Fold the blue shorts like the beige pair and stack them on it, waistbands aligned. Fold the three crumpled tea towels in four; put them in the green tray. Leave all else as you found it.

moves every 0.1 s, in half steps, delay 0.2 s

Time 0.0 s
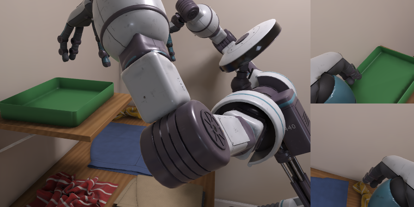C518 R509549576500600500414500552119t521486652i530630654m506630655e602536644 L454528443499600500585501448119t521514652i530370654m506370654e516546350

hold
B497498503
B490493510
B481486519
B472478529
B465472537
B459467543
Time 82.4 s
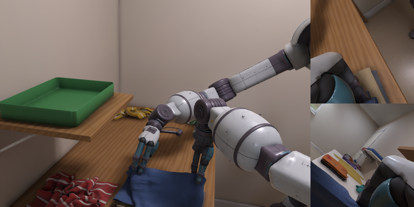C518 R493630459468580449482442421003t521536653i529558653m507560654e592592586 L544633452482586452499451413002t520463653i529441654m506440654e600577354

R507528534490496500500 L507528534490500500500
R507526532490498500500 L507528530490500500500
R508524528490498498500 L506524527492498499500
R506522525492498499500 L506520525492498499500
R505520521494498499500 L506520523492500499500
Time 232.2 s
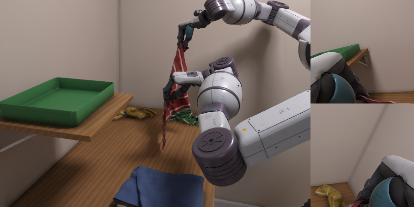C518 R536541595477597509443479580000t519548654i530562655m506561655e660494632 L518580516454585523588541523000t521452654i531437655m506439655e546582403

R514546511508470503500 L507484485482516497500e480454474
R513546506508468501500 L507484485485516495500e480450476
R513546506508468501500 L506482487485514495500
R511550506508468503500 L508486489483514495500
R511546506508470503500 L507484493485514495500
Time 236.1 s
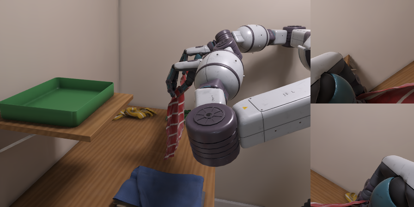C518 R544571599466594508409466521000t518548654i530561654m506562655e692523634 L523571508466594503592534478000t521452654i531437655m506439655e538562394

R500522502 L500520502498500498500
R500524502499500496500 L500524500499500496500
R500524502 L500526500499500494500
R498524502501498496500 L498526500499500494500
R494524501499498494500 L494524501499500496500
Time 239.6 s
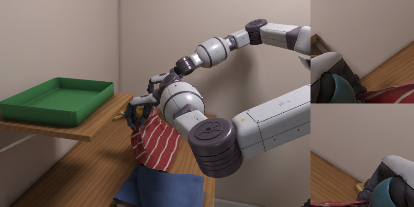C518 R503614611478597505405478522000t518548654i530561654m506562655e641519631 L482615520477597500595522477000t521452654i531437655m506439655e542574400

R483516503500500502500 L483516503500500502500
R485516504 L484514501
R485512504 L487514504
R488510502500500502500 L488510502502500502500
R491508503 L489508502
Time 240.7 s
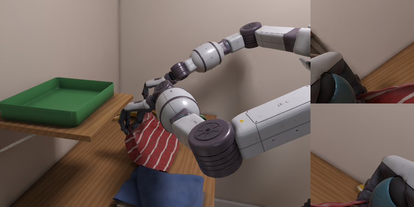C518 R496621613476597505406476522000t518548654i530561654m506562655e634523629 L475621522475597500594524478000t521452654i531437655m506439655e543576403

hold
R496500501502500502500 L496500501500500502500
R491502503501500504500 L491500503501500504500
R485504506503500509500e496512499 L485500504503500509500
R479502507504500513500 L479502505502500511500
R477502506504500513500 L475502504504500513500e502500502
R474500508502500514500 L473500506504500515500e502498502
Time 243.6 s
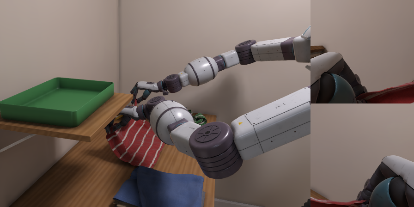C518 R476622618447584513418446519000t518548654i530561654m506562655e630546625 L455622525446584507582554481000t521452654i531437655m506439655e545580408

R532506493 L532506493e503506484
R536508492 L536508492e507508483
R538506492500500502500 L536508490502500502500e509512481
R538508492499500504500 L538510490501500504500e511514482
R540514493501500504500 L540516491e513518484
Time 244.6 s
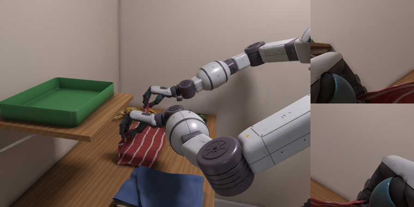C518 R495627614444582514421442519000t518548654i530561654m506562655e645549629 L473627521443581508579558482000t521452654i531437655m506439655e549586399

R534520493499500504500 L534520492499500504500e514518488
R532522493499500504500 L534522492501500504500e514516490
R532524493501500504500 L534524492501500504500e514518490
R532522493501500504500 L532522491e514518490
R531526495501500504500 L532526491500500502500e513518492
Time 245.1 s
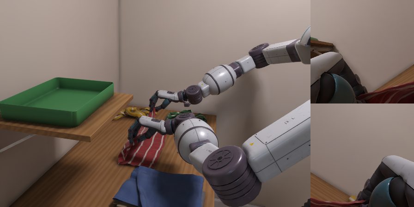C518 R504632612441579514423439518000t518548654i530561654m506562655e652551630 L483632519439579509577561482000t521452654i531437655m506439655e553591395

R531528495501500504500 L532526493501500504500e515518494
R530528493 L532528493e515518494
R528530492499500504500 L530528493499500504500e515518494
R525530494 L528530492e515518496
R525532496 L525530494e515516496
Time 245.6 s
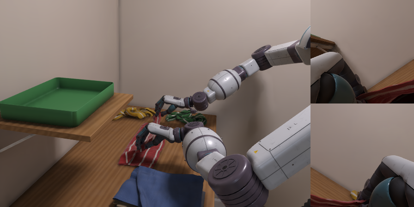C518 R511638611439577515425437518000t518548654i530561654m506562655e657554630 L490638517437577510575563482000t521452654i531437655m506439655e557595393

R523532498 L523530494e515514496
R523532496 L523532494e514516498
R521530495 L521530493e512516498
R517526497 L517524497e510512500
R511520498 L515520496e508508499
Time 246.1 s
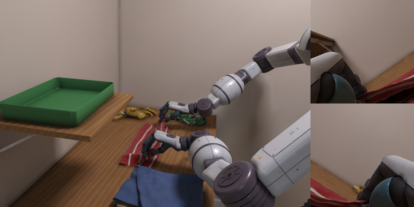C518 R518647609438577515425436518000t518548654i530561654m506562655e659556630 L498647515436577509575564482000t521452654i531437655m506439655e561600392

R511518496 L512520498e508508501
R509516497 L511516498e506508501
R504510499 L506510499502500500500e504504501
R502506500
hold
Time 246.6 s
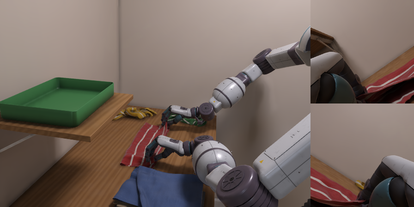C518 R521652609438577515425436518000t518548654i530561654m506562655e660559629 L501652514436576509574564482000t521452654i531437655m506439655e563602391

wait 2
Rt505516495i500493497m500497498 L500500498t502485495i499510497m500503498
Rt504506497i500505501m500505499 L499500496t501495497i499500499m500495499
Rt503494499i500513501m500514500 L499500496t501506499i499491499m500486500
Rt503491499i500513500m500514500 L499500496t501509499i499484500m500483500
Rt503489500i500511498m500512501 Lt501510500i500483499
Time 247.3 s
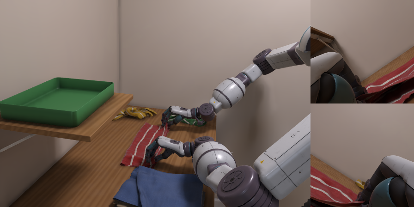C518 R521652609438577515425436518000t518547654i530560654m506563654e660559629 L501652514436576510574565483000t521453654i530438655m506438654e563602391

Rt501494500i500510499 L500500498i500490500m500495500
R506500499m500502500 L506498499t500502500i500497500
R513500496i500503501 L513498496i500501500
R519498495 L519498495
R523496494 L523498494
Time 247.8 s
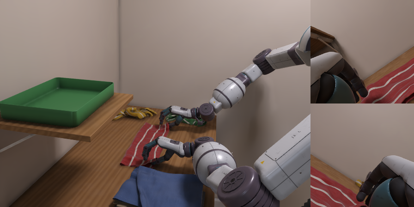C518 R522652609438577515425436518020t521538653i530578654m506579655e660559629 L501652513436576510574565483021t521463653i530421654m506422654e563602390

R527494494 L527496494
R529494495 L530494493e503502492
R528492492 L528492492e501500494
R528492492 L527490494e503502494
R527490494 L527490494e505504493
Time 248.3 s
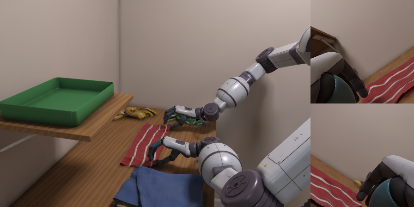C518 R528651607438577515425436518021t522537653i530578655m506578654e665557630 L508651512436576510574565483021t521462653i530422654m506422654e565604388

R527488494 L527488494e505502493
R521488493 L521488495
R515492496 L515490496
R508498499500498500500
R502500500
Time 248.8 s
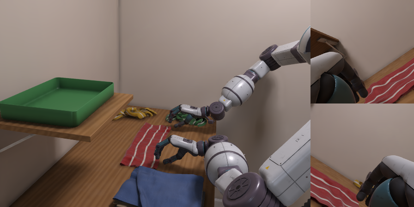C518 R535648606437577515426436518021t522537653i530578655m506578654e670553632 L514648510436576510574565483020t521462653i530422654m506422654e566604386

L500500500
hold
hold
hold
R500496500500502498500t500496500i500505500m500504500 L500496502498502498500t500504500i500496500m500496500
R502492502499504496500t500493500i500508500m500508500 L501492504499506496500t500508500i500492500m500492500
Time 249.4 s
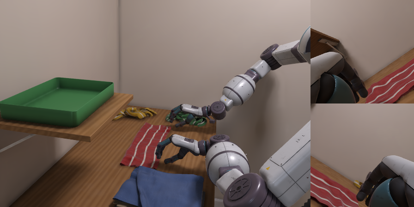C518 R536648605437577514425436517021t522537653i530578655m506578654e670552632 L515647510436576510574565483020t521462653i530422654m506422654e567604386

R501484504499506496500t500491500i500509500m500509500 L503486509497512495500t500510500i500489500m500490500
R503480505499508494500 L504484511495516493500t500511500i500489500m500489500
R503474507497510491500 L504480513495520491500t500511500i500489500m500489500
R503472509496510489500 L505478517496522489500t500511500i500490500m500490500e473462481
R503468507496512489500 L505474521494526487500
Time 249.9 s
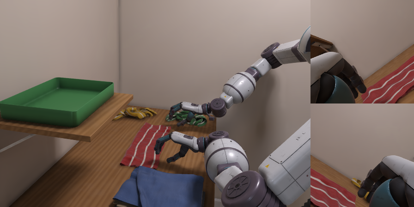C518 R537644606441579517424439522039t521528653i530588655m506588654e671550632 L516645512440579513575561474045t521474653i530409654m506409654e564601384

R505466509494514487500 L504472525492530485500
R507466509494514485500 L504474525492532485500
R507466509494514485500 L504474527492532485500
R505466509496516487500 L503480529492532485500e462444496
R504468511496516487500 L503484533494530485500e461442502
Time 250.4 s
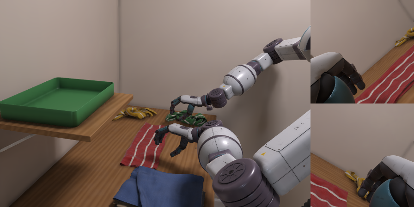C518 R538637609452585519421448532040t521528653i530588655m506588654e674544634 L518639518453586520573551454062t521483653i530401654m506401654e557590379

R506470513494514487500 L501490533492530485500
R506470513492516488500 L503492533492532487500
R508472512491516490500 L502494535489532490500
R507472509493516491500 L502498537487532492500
R506470513493518491500 L501498541487532494500
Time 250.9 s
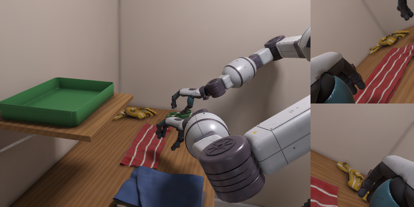C518 R540628612465592519421460548040t521528653i530588655m506588654e674540634 L520635527472593525560537429062t521483653i530401654m506401654e547576381

R508472513491518490500 L499502540487532496500e459426548
R508472513491516490500 L499502542487532496500e460420558
R508472513493516491500 L497500544486532498500e462414567
R508474513493518493500 L498502546487532496500e465408577
R510476514491518492500 L496502546487532496500e469398588
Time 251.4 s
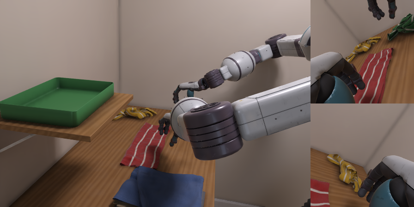C518 R543621615476595517427470561040t521528653i530588655m506588654e675537635 L520636538482596519538525411062t521483653i530401654m506401654e537559392

R510476516491516490500 L494502548487532496500e474388603
R508474515493516491500 L494502548487530496500e484376619
R506482511495514493500 L495504540489524496500e497386615
R505488509495510495500 L493502529492516499500e506406598
R505490507497508495500 L492500521492512499500e510438575
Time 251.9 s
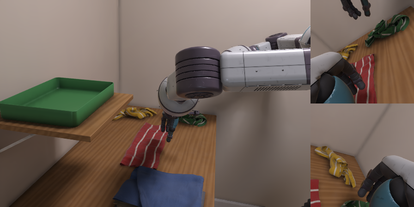C518 R545614618485598514436480574040t521528653i530588655m506588654e674535635 L520637551489599512511513401062t521483653i530401654m506401654e530532417

R505490505497508495500 L495502519492512499500e509470554
R503486507497508495500 L494500525494514499500e506502536
R505488509497508495500 L497504532494516499500e503538521
R505490509497510495500 L500506536492518499500e501564508
R505488509495510495500e496492501 L500506535492518499500e505568509
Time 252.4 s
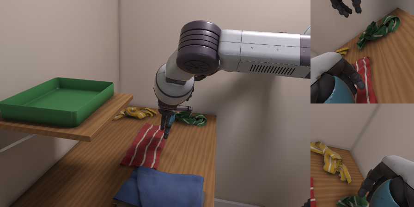C518 R547612620490599511441485579040t521528653i530588655m506588654e673534635 L519637557491599507498507400062t521483653i530401654m506401654e532519435

R505488509495508495500e496490501 L499506530494518499500e508560515
R505488509496506497500 L496502526496514499500e509542520
R505498505498506498500 L499506518496510499500e507532519
R502498502498504498500 L500504510498506500500e504516513
R500498500 Le501504504
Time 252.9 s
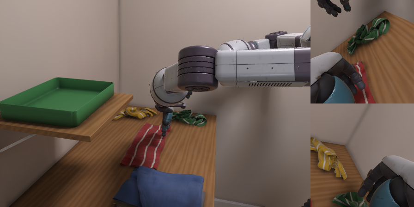C518 R548609622494600508446490584040t521528653i530588655m506588654e672533635 L518638565493600502484501401062t521483653i530401654m506401654e533534439

L500500500500500500500
hold
L500500500
L492500499
L482502499
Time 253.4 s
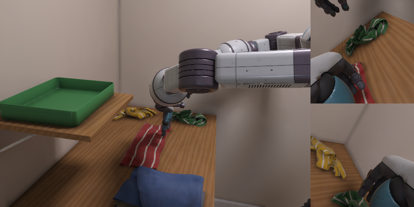C518 R548609623495600507447491585040t521528653i530588655m506588654e672533635 L518639566493600501481500402062t521483653i530401654m506401654e534536440

L470506497502500502500
L462510496503500505500
L458512497503500505500
L460516497503500505500
L466518498503500505500e502522500
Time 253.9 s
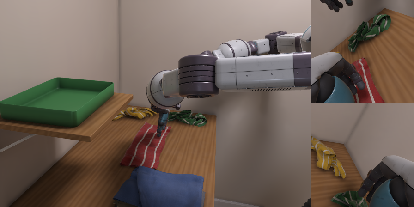C518 R548609623495600507447491585040t521528653i530588655m506588654e672533635 L511640565491600503481501402062t521483653i530401654m506401654e534539439

L470518499503500505500e504520503
L472522499e507524507
L473526502502500502500e509528510
L478534500
L482540501499500504500
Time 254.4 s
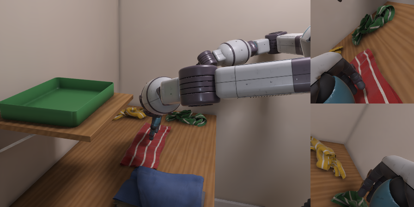C518 R548608623495600507447491585040t521528653i530588655m506588654e672533635 L502645565489599505481503402062t521483653i530401654m506401654e535546440

L482528501
L490522500
L496514499
hold
hold
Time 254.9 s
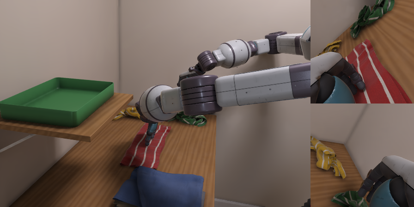C518 R548609623495600507447491585040t521528653i530588655m506588654e672533635 L498653565487599505481502402062t521483653i530401654m506401654e538554443

hold
L500502500
L500506502
L500510502502500500500
L500512502
L498514500
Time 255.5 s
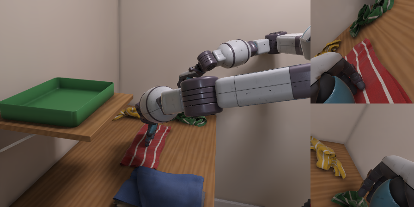C518 R548609623495600507447491585040t521528653i530588655m506588654e672533635 L498655565487599505481502402062t521483653i530401654m506401654e538555443

L498514500
hold
L498510500
hold
Lt500499500
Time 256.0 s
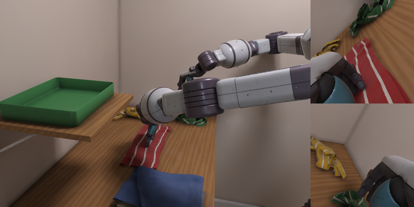C518 R549609623495600507447491585040t521528653i530588655m506588654e672533635 L498655565486599505481502402063t521484653i530401654m506401654e539557444

Lt500498501
L500508498
hold
L498508500
Lt501498500i500499501
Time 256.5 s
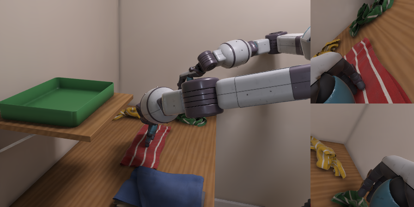C518 R549609623495600507447491585040t521528653i530588655m506588654e672533635 L499655565486599505481502402062t521484654i530401654m506401654e539556444

hold
Lt501498500i500501500
Li500500499
Lt500496500i500503500m500503500
Lt500495500i500505500m500505500
Lm500505500
L500506500i500505500m500505500
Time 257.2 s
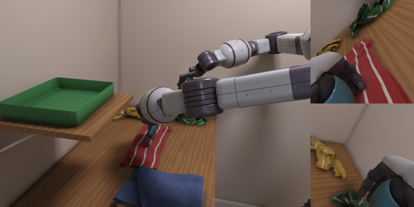C518 R549609623495600507447491585040t521528653i530588655m506588654e672533635 L498655565486599505481502402062t521483654i530402654m506402654e539556444

Lt501495500i500505500m500505500
Li500505500m500505500
L498508498t501495500i500506500m500505500
Lt501494500i500506500m500505500
Li500506500m500505500
